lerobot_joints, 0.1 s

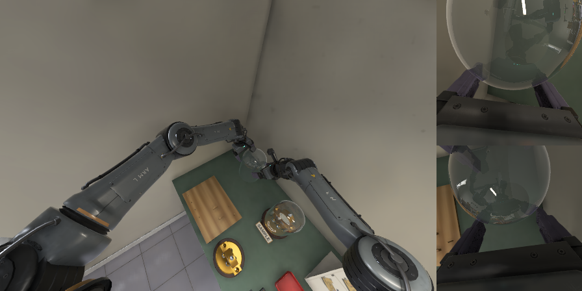R joints 76 3 -107 46 -40 12 -107, 649 43 155, 21 44 -87, 91 -42 0, 94. L joints 84 10 -136 39 -27 33 -152, 702 162 147, 19 -31 -93, -86 40 -31, 94. Torso joints 656. Base. Camera 221 40 879, 49 32 -81, 55 -84 0
{"right_j1.pos": 76.4, "right_j2.pos": 3.1, "right_j3.pos": -106.6, "right_j4.pos": 45.7, "right_j5.pos": -40.2, "right_j6.pos": 11.5, "right_j7.pos": -106.5, "right_grip.pos": 100, "left_j1.pos": 83.8, "left_j2.pos": 10.1, "left_j3.pos": -135.6, "left_j4.pos": 38.7, "left_j5.pos": -27.3, "left_j6.pos": 33.3, "left_j7.pos": -151.9, "left_grip.pos": 100, "t1.pos": 655.7, "forward.pos": 0.0, "left.pos": 0.0, "turn_left.pos": 0.0}

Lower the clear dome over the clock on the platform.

{"right_j1.pos": 78.9, "right_j2.pos": 5.0, "right_j3.pos": -105.1, "right_j4.pos": 50.1, "right_j5.pos": -41.7, "right_j6.pos": 10.1, "right_j7.pos": -104.8, "right_grip.pos": 100, "left_j1.pos": 87.5, "left_j2.pos": 12.0, "left_j3.pos": -134.6, "left_j4.pos": 44.1, "left_j5.pos": -28.7, "left_j6.pos": 32.8, "left_j7.pos": -151.6, "left_grip.pos": 100, "t1.pos": 655.9, "forward.pos": 0.0, "left.pos": 0.1, "turn_left.pos": 0.0}
